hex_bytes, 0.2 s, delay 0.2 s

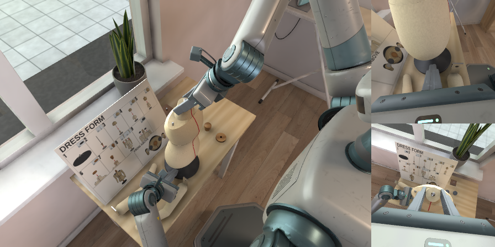R 11 559 473, -47 85 25, 47 0 88, 47. L -13 919 412, 36 65 67, 88 0 -47, 0. Base. Camera 948, 3 81 58, 100 -4 0

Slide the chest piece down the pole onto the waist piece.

7FF7FD80680080080067D800800800800800800FFE800800800
